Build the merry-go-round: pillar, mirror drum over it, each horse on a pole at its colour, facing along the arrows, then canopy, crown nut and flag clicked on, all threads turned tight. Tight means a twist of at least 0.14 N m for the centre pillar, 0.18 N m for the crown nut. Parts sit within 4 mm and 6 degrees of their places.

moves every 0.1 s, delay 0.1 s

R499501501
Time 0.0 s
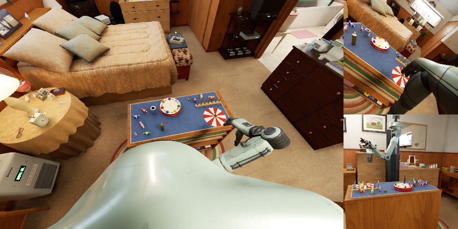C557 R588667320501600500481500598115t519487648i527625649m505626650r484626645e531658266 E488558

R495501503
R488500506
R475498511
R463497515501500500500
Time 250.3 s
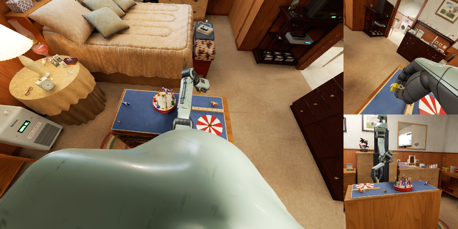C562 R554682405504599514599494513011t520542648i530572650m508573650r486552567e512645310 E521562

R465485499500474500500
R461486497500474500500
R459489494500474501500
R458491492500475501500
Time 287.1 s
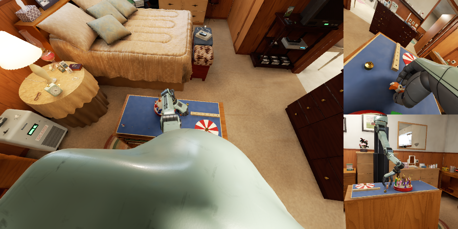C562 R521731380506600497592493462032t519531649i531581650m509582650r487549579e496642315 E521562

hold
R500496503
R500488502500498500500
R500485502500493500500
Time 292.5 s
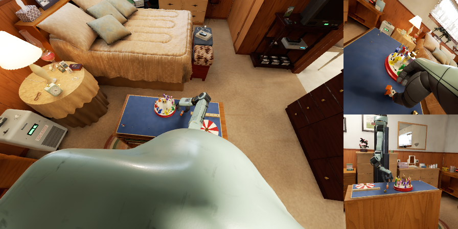C562 R521720380494600503410494542032t519531649i531581650m508582650r487549579e522653296 E521562

R501524503
R501520503
R501516503
R501512502
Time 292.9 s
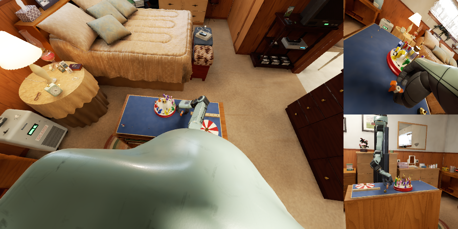C562 R521729380494600502410494544032t519531649i531581650m508582650r487549579e523652297 E521562

R501507502
hold
hold
Rt500505500i500496500m500496500
Rt500506500i500494500m500494500
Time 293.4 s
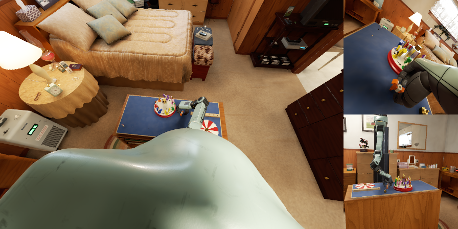C562 R522731380494600503410494544031t519531649i531581650m508582650r487549579e523651298 E521562

Rt500506500i500494500m500494500
Rt500505500i500494500m500494500
Rt500505500i500494500m500494500
Rt500505500i500494500m500494500
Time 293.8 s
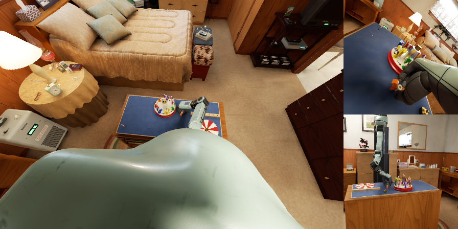C562 R521731380494600503410494544016t519538649i531573650m508574650r487549579e523651298 E521562

Rt500501500i500494500m500494500
Rt500504499i500498499m500498499
Rt501509497i499497498m499498498r500500498
Rt501514496i499497498m499497497r500500496
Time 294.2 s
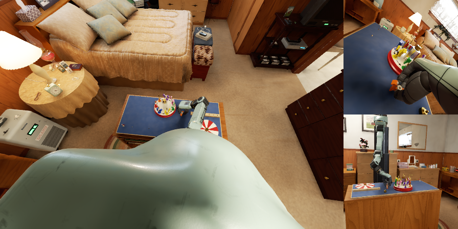C562 R521730380494600503410494544013t519538649i531570650m509570651r487549579e523651298 E521562

Rt501512496i499495498
Rt501510497m500495498r500500497
Rr500500497
Rr500500497
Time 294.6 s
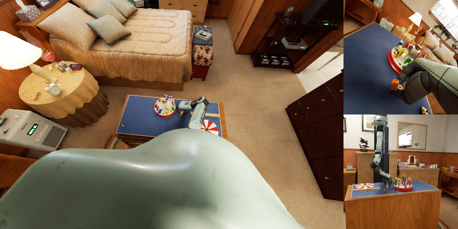C562 R521731380494600503410494544011t519540648i531571650m508571650r487549575e523651298 E521562

Rr500501497
R501499503r500501497
R500491503
R499480504r500501497
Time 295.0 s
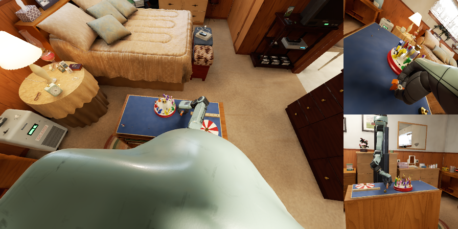C562 R521729380494600503410494544011t519540649i531571650m508571650r487550571e523651297 E521562

R497469508500501500500
R494462515500502500500
R490460523499502500500r500501499
R486462529499503500500
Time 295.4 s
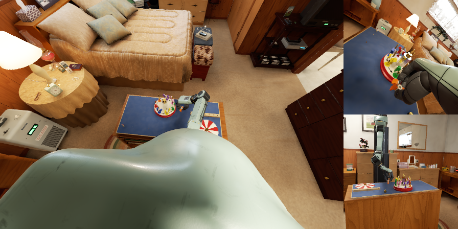C562 R519714384495600503411494546011t519540649i531571650m508571650r487551568e521653296 E521562

R481466533499504500500
R476470535500505501500
R473473536500506501500
R470477536500506500500
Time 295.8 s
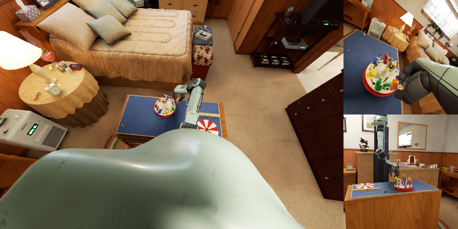C562 R510698398495600503415494552011t519540649i531571650m508571650r487551568e519648305 E521562

R466480535500507500500
R461484531501508501500
R458487527501508501500
R454492520501509500500
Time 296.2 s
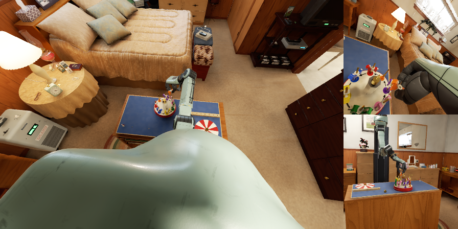C562 R494689411495600503421494561011t519540649i531571650m508571650r487551568e513643313 E521562

R452498512500510500500
R456506504500509501500
R464515497501508501500
R476520494501506500500
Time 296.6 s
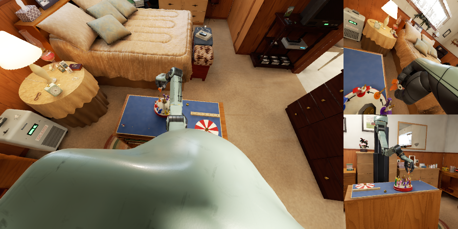C562 R474688415495600503430494571011t519540649i531571650m508571650r487551568e504643314 E521562

R488519496501503500500
R496514499
hold
hold
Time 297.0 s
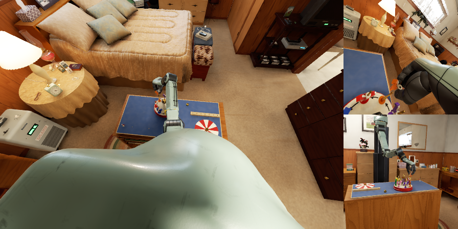C562 R469694413495600505433494574011t519540649i531571650m508571650r487551568e500647309 E521562

hold
hold
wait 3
R500509502500501500500
R500515502500501499500
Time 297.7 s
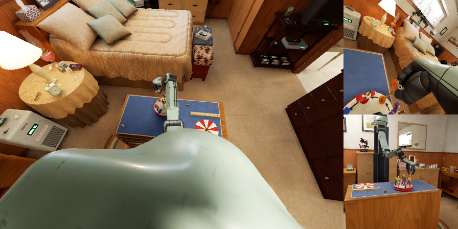C562 R469695413495600505433493574011t519540649i531571650m508571650r487551568e500647309 E521562

R500517502
R500514502
R500512502
R500509502
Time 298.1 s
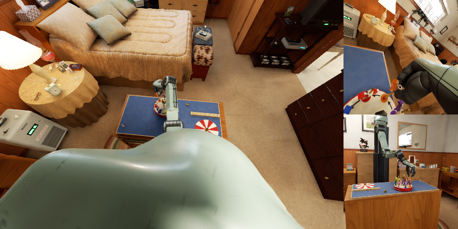C562 R469701413496600505434494575011t519540649i531571650m508571650r487551568e500647308 E521562

R500507502
R500507502
hold
hold
